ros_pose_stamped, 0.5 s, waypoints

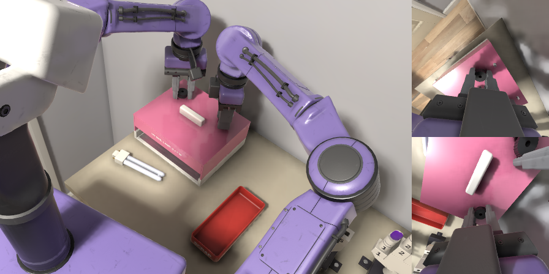R 537 -54 107, 0 0 -100, 90 44 0, 26. L 566 73 107, 0 0 -100, 51 -86 0, 25. Base. Camera -64 -229 749, 62 22 -75, 45 -89 11
right_pose: {position: {x: 0.5374, y: -0.0544, z: 0.1072}, orientation: {x: -0.527, y: -0.850, z: -0.001, w: 0.001}}
right_gripper: {position: 0.0256}
left_pose: {position: {x: 0.5659, y: 0.0734, z: 0.1073}, orientation: {x: -0.965, y: -0.263, z: -0.001, w: 0.002}}
left_gripper: {position: 0.0252}
base: {forward: 0.0000, left: 0.0000, turn_left: 0.000}

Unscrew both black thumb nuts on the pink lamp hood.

right_pose: {position: {x: 0.5370, y: -0.0551, z: 0.1049}, orientation: {x: -0.527, y: -0.850, z: -0.001, w: 0.002}}
right_gripper: {position: 0.0416}
left_pose: {position: {x: 0.5651, y: 0.0733, z: 0.1052}, orientation: {x: -0.965, y: -0.263, z: -0.001, w: 0.002}}
left_gripper: {position: 0.0422}
